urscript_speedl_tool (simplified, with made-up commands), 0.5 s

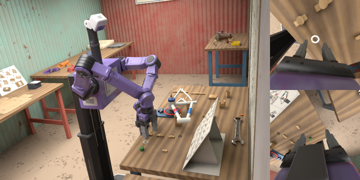R -10 712 1209, 0 100 -1, -70 0 -71, 69. L -50 878 1460, 0 100 0, 44 0 -90, 51. Base. Camera 933, -5 35 93, 99 13 0

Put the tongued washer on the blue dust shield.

right: speedl(in_tool([0.000, 0.000, 0.000, 0.00, 0.00, 0.00]), a=5)
right: rq_move(67)
left: speedl(in_tool([0.002, 0.002, 0.054, 0.00, 0.00, -0.09]), a=5)
left: rq_move(117)
set_base([0.000, 0.000, 0.000])
